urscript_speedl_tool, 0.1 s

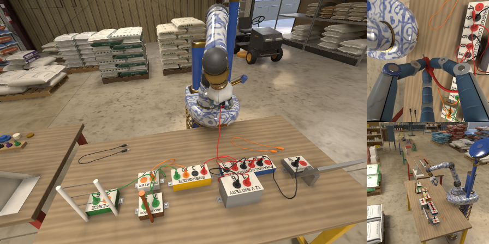R 144 364 592, 25 87 44, -23 49 -84, 10, tips 0 -12 145, 13 5 145, -12 5 145. Base. Camera 714, -3 60 80, 100 6 0

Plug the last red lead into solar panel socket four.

speedl(in_tool([0.163, -0.176, 0.014, 0.26, 0.46, 0.62]), a=5)
rq_move(255)
set_thumb([0.000, 0.000, 0.000])
set_index([0.000, 0.000, 0.000])
set_middle([0.000, 0.000, 0.000])
set_base([0.000, 0.000, 0.00])
